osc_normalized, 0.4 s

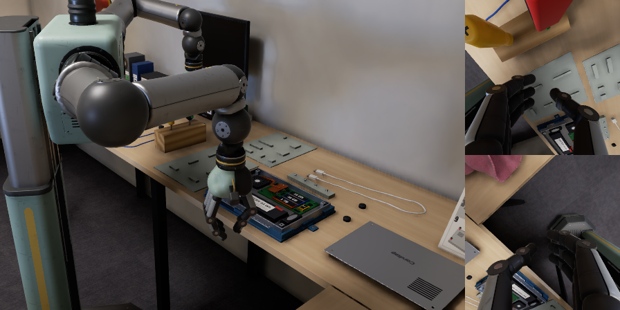R 353 -381 960, 0 -1 -100, -100 0 0, 17, tips 0 -18 144, 23 16 146, 0 16 147, -23 16 146. L 357 377 955, 1 0 -100, 100 0 1, 24, tips 0 22 145, 23 -20 147, 0 -20 147, -23 -20 147. Base. Camera 196 -1235 1532, 17 89 -42, 98 -17 2

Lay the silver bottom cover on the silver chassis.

[0.189, 0.088, -0.055, -0.044, -0.078, -0.124, 0.73, 0.000, 0.000, 0.000, 0.000, 0.000, 0.000, 0.000, 0.000, 0.000, 0.000, 0.000, 0.000, 0.002, -0.002, 0.000, 0.000, 0.000, 0.000, 0.62, 0.000, 0.000, 0.000, 0.000, 0.000, 0.000, 0.000, 0.000, 0.000, 0.000, 0.000, 0.000, 0.000, 0.000, 0.000]
